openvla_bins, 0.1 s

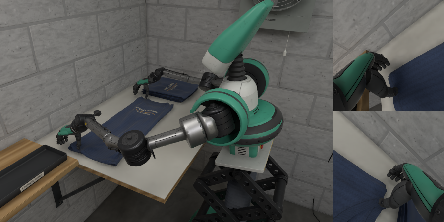R -173 -109 1755, -17 84 52, -91 -33 23, 65, tips 15 7 124, 21 87 126, 4 86 125, -12 87 122, -28 90 109. L -452 154 1253, -13 82 55, 87 36 -33, 65, tips 15 -7 124, 21 -87 125, 4 -87 125, -12 -87 122, -27 -88 110. Base. Camera 1563, 1 -88 -47

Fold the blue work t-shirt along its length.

128 126 128 128 128 128 172 128 128 128 128 128 128 128 128 128 128 128 128 128 128 128 126 127 128 128 128 128 173 128 128 128 128 128 128 128 128 128 128 128 128 129 129 128 128 128 128
